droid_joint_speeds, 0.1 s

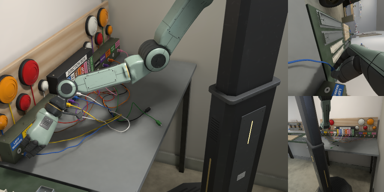R joints -76 29 54 35 -40 -100, 191 729 79, 37 52 -77, -81 58 0, 0, tips 20 44 149, 21 70 150, 8 54 76, -13 51 68. Torso joints 827. Base. Camera -790 863 880, 71 -45 -54, -54 -84 -1

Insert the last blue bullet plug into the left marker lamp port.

[-0.09, -0.07, 0.03, -0.81, 0.40, 1.11, 1.00, 0.000, 0.000, 0.000, 0.000, 0.000, 0.000, 0.000, 0.000, 0.000, 0.000, 0.000, 0.000, 0.000, 0.000, 0.000, 0.00]
